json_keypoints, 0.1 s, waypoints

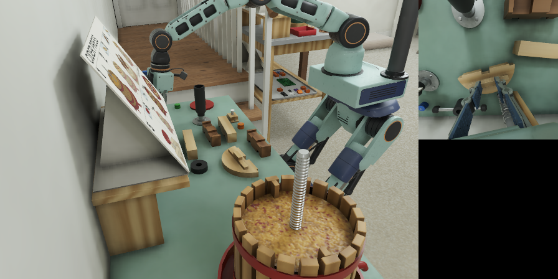R 726 -106 815, 16 2 -99, -17 99 -1, 36. Base. Camera 894 925 1317, -28 -82 -50, -93 35 -5
{"arm": {"points": [706.8, -107.9, 933.4, 730.4, -133.2, 815.1, 720.9, -78.0, 814.7]}, "base": [0.0, 0.0, 0.000]}

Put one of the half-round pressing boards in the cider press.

{"arm": {"points": [700.4, -110.3, 967.7, 721.0, -117.9, 849.3, 717.5, -98.2, 849.1]}}
